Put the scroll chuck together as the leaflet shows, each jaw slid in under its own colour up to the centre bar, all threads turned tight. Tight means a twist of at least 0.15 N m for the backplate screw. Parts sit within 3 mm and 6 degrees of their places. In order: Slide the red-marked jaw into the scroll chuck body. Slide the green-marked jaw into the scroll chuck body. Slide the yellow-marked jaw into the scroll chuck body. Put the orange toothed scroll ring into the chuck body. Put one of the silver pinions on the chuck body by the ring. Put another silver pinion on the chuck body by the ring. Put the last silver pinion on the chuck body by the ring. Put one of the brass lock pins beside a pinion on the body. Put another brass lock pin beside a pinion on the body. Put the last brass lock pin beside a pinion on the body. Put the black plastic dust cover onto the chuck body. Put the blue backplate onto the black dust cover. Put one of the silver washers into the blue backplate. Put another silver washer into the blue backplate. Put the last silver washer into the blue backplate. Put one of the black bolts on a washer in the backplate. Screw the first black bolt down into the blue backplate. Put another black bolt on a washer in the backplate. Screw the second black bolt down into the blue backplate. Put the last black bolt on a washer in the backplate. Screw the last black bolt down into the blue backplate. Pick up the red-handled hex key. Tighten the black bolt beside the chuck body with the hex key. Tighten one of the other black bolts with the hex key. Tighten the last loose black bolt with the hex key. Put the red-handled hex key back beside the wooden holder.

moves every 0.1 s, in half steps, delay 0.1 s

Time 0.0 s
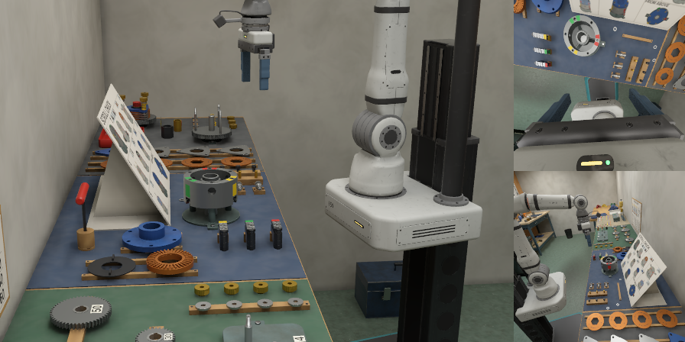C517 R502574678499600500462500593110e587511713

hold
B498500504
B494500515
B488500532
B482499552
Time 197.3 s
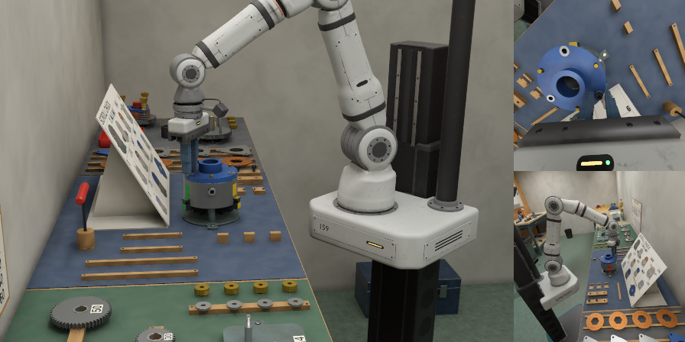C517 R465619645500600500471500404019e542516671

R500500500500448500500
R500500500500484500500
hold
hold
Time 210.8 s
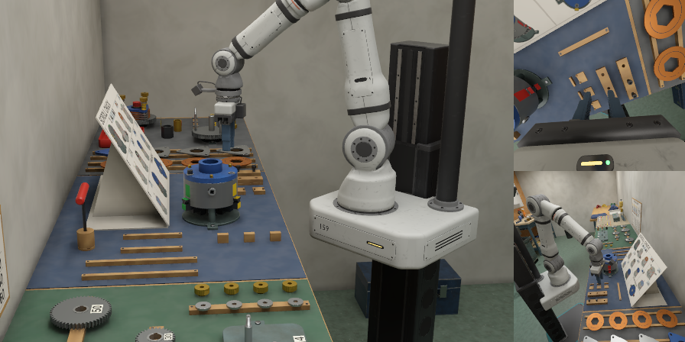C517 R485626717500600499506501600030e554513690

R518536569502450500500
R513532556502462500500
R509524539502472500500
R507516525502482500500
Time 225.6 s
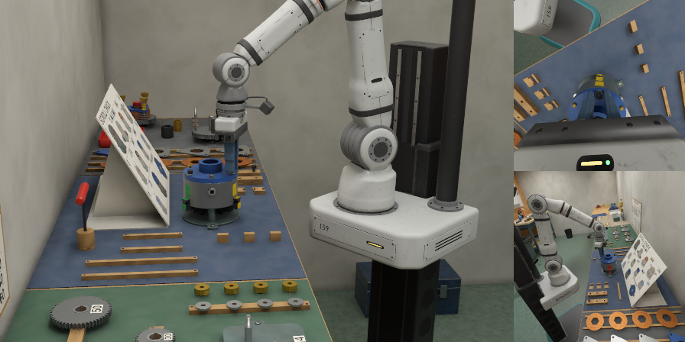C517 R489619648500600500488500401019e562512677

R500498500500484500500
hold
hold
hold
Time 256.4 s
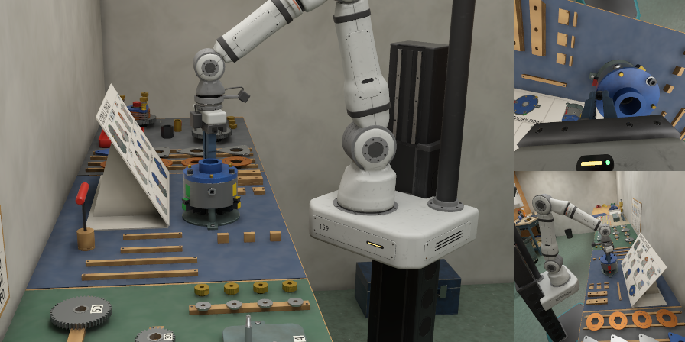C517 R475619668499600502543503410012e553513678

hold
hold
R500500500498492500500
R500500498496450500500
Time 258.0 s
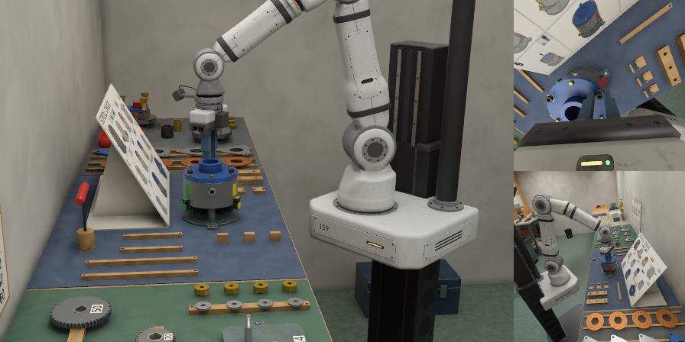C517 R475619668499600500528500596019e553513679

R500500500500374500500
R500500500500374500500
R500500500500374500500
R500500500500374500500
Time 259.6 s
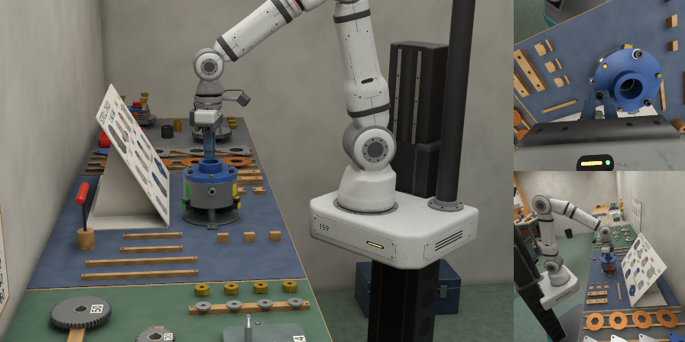C517 R475619668499600500489500401012e553513679

R500500500500508500500
R500500500500550500500
R500500500500594500500
R500500500500620500500
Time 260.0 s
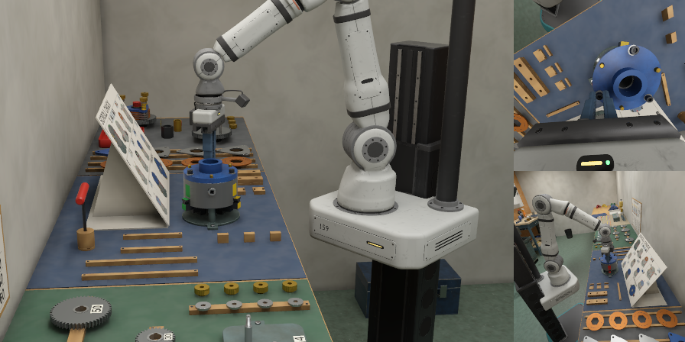C517 R475619668499600500468500405012e553513679

R500500500500626500500
R500500500500626500500
R500500500500626500500
R500500500500626500500
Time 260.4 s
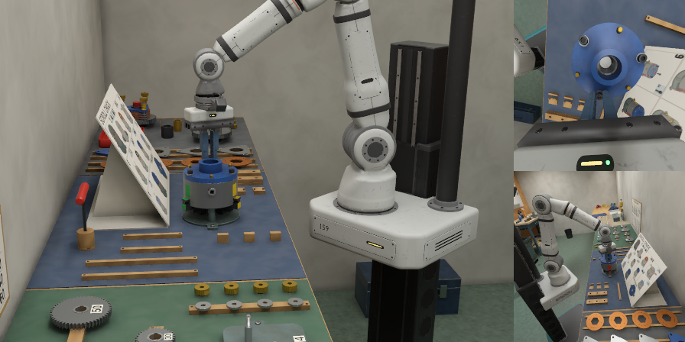C517 R474619668499600500407499463012e553513679

R500500500500622500500
R500500500500594500500
R500500500500564500500
R502500500500546500500
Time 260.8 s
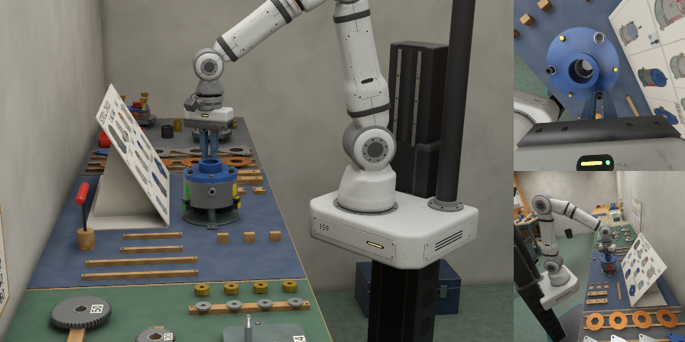C517 R474619668499600500407499536012e553513679

R502500500500542500500
R502500500500540500500
R502500500500546500500
R502500500500574500500
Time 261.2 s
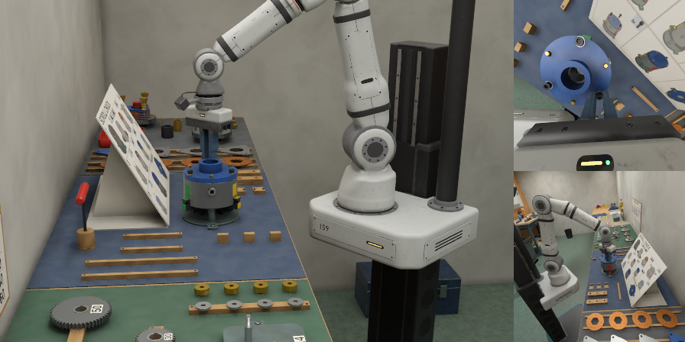C517 R474619668499600500421499562012e553513679

R502500500500604500500
R502500500500622500500
R502500500500626500500
R502500500498626500500
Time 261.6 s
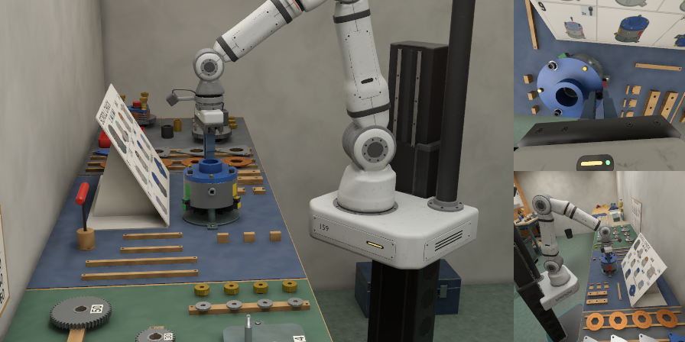C517 R474619668499600500482500598012e553513679

R502500498498626500500
R502500498500626498500
R502500498500626498500
R502500498498626500500
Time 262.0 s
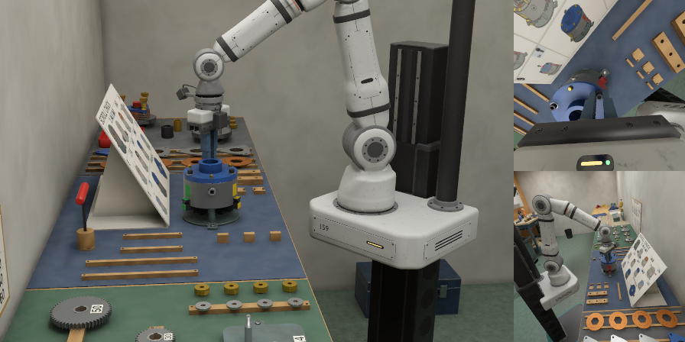C517 R474619668500600500572500570012e553513679

R502500498500626500500
R502500498500626500500
R500500498500628500500
R500500498498628500500
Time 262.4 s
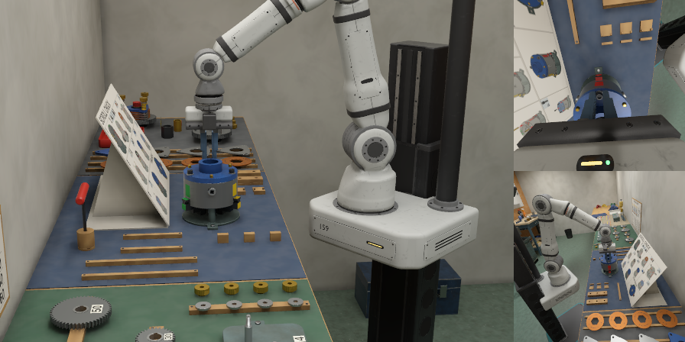C517 R474619668500600500599500489012e553513679

R500500498498626500500
R500500498500626500500
R500500498500618500500
R500500498500578500500
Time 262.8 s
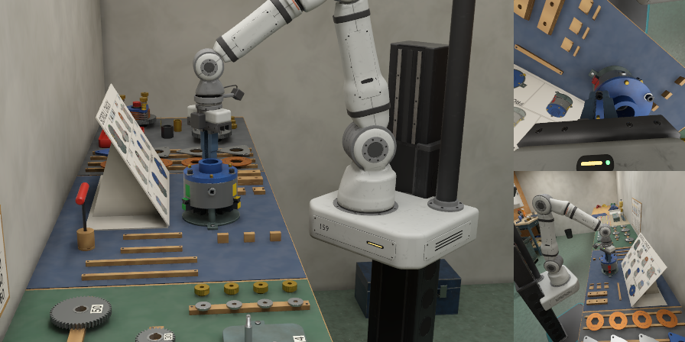C517 R475619668500600500563500423012e553513679

hold
R500500498500506500500
hold
hold
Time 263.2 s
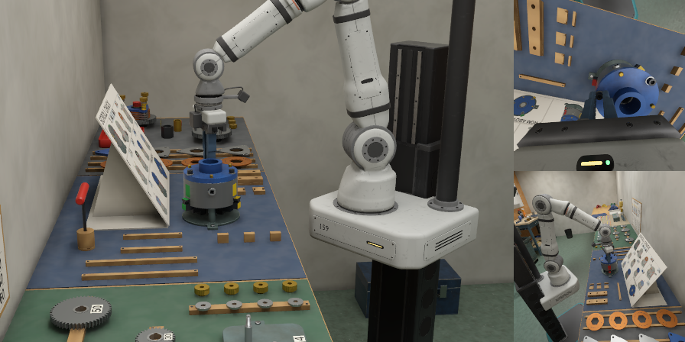C517 R475619668500600500543500410012e553513679

R500500498500498500510
R500500498500498500507
hold
hold
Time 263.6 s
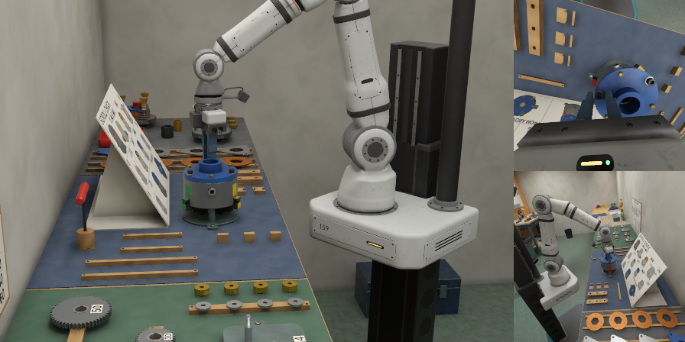C517 R475619668500600500543500410022e553513679

R500500502500474500500
R500500500500428500500
R500500500500390500500
R500500500500376500500
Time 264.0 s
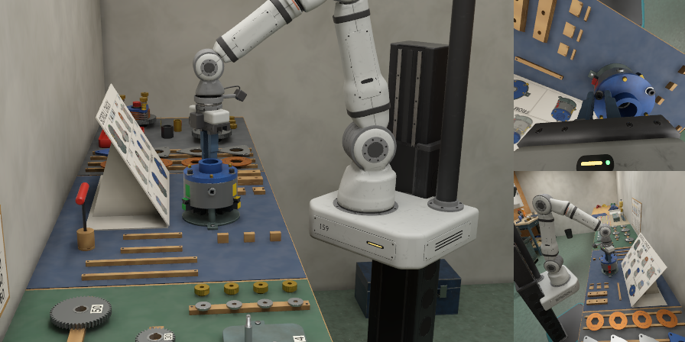C517 R475619668500600500577501436019e553513679

R500500500500374500500
R500500500498374500500
R500500500498374500500
R500500502500374500500
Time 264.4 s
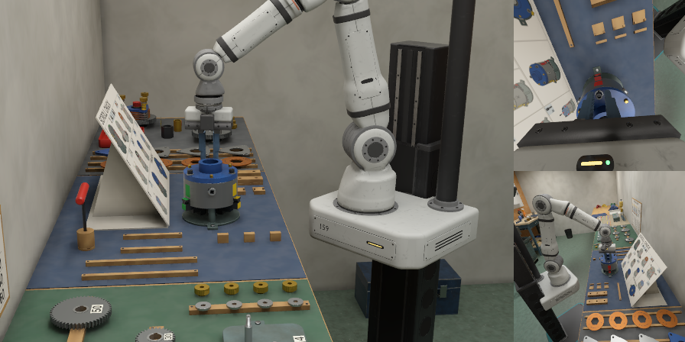C517 R475619668500600499598501518019e553513679

R500500500500374500500
R500500500500374500500
R500500500500374500500
R500500500500374500500
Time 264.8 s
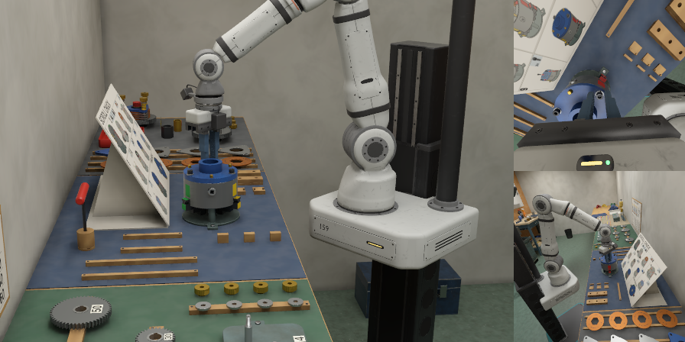C517 R474619668500600500558500581019e553513679

R500498500500374500500
R500498500500374500500
R500500500500376500500
R500500500500376500500
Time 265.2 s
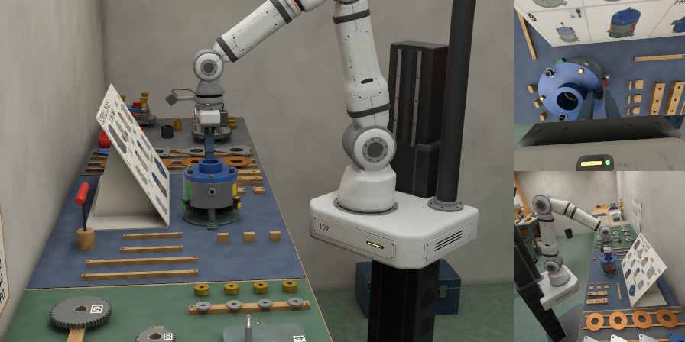C517 R475619668500600500465500594019e553513679

R500500500500374500500
R500500500500374500500
R500500500500374500500
R500500500500374500500
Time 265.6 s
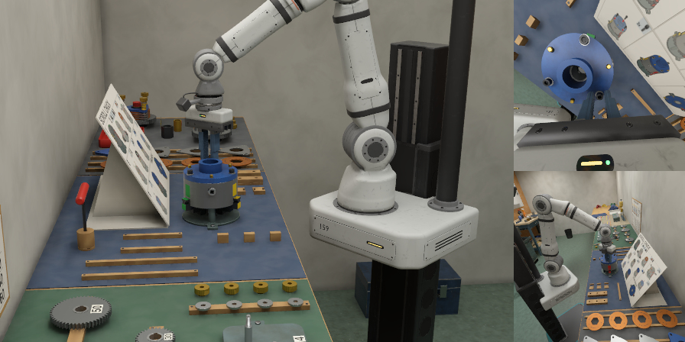C517 R475619668500600500410500543019e553513679

R500500500500374500500
R502500500498374500500
R500500500498374500500
R500500500500374502500
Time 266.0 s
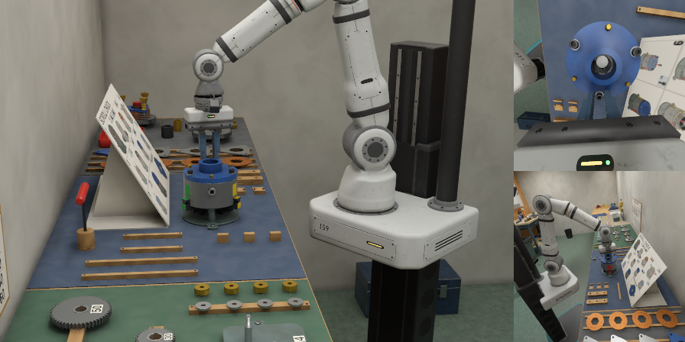C517 R475619668500600500409500458019e553513679

R500500500500374502500
R500498500500376500500
R500498500500402500481
R500500500500446500500
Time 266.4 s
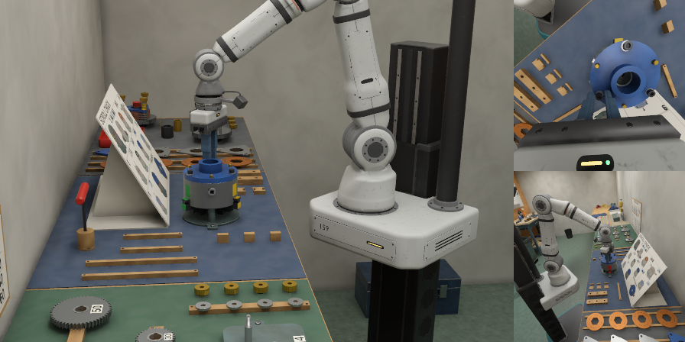C517 R474619668500600500473500404019e553513679

hold
hold
R500500500500528500500
R500500500500574500500
